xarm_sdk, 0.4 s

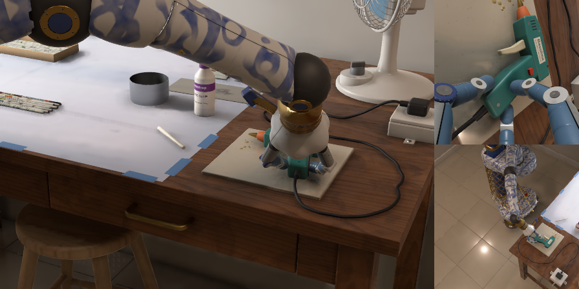R 633 -437 786, 64 19 -74, 60 -72 34, 29, tips 0 -25 146, 11 7 146, -24 15 146. Camera -370 -750 1282, 83 38 -42, 42 -91 2
arm.set_servo_cartesian([633.5, -436.8, 786.5, 155.6, -35.7, 54.7])
arm.set_gripper_position(172)
arm.move_thumb(0.0, -25.3, 146.4)
arm.move_index(11.3, 7.0, 145.5)
arm.move_middle(-24.5, 14.5, 146.2)

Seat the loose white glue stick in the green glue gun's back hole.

arm.set_servo_cartesian([615.3, -418.1, 788.2, 155.5, -35.9, 54.2])
arm.set_gripper_position(79)
arm.move_thumb(0.0, -20.6, 144.9)
arm.move_index(5.7, 3.6, 143.2)
arm.move_middle(-16.5, 9.5, 143.2)
